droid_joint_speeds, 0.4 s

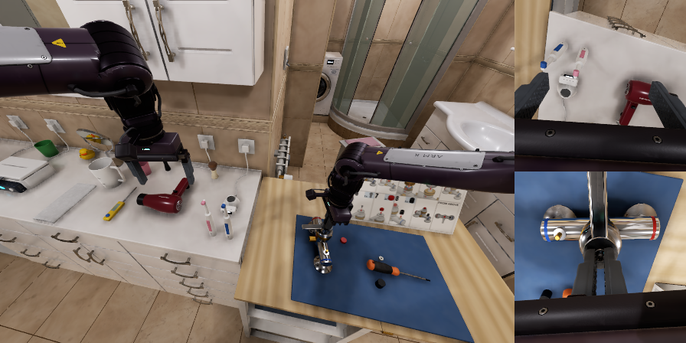R joints 106 41 -126 94 -63 10 -130, 511 -246 163, 0 0 -100, 100 2 0, 8. L joints 144 35 -133 101 -76 39 144, 486 225 401, 0 0 -100, 0 100 0, 110. Torso joints 833. Base. Camera 141 0 731, 75 0 -66, 0 -100 0

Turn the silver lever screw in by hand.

[-0.23, 0.10, 0.36, -0.04, -0.23, -0.15, 1.92, 1.00, 0.00, 0.00, 0.00, 0.00, 0.00, 0.00, 0.00, 0.00, 0.000, 0.000, 0.000, 0.000]
